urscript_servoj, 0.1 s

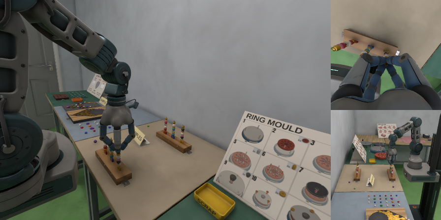R joints 103 -120 2 128 0 50 133, 298 -76 128, 0 0 -100, -43 -90 0, 8, tips 0 -13 156, 14 0 157, 0 14 157, -12 0 157. Torso joints 571. Base. Camera 79 -560 442, 64 71 -31, 76 -65 7
servoj([1.7989, -2.1019, 0.0323, 2.2288, 0.0004, 0.8806, 2.3210])
rq_move(243)
set_thumb([0.000, -0.013, 0.156])
set_index([0.014, 0.000, 0.157])
set_middle([0.000, 0.014, 0.157])
set_ring([-0.012, 0.000, 0.157])
set_torso([0.571])
set_base([0.000, 0.000, 0.0000])

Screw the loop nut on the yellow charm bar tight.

servoj([1.8466, -2.1369, 0.0571, 2.1958, 0.0002, 0.8887, 2.7971])
rq_move(255)
set_thumb([0.000, -0.006, 0.153])
set_index([0.002, 0.000, 0.151])
set_middle([0.000, 0.001, 0.151])
set_ring([0.001, 0.000, 0.150])
set_base([0.000, 0.000, -0.0003])
